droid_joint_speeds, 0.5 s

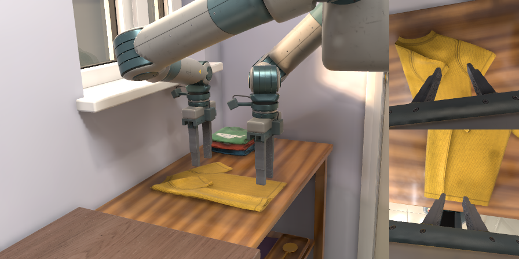R joints 50 16 -99 128 47 -99 112, 292 -3 841, 1 1 -100, 0 -100 -1, 43. L joints 70 6 -102 89 -110 76 -92, 519 -74 841, 0 0 -100, 0 -100 0, 65. Torso joints 828. Base. Camera -99 1024 1285, 48 -83 -27, -87 -49 -5

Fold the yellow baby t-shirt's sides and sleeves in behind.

[0.01, 0.26, -0.05, 0.14, -0.06, 0.10, -0.08, 0.74, -0.03, -0.23, 0.01, -0.25, 0.01, 0.00, -0.02, 0.67, -0.001, 0.000, 0.000, 0.000]
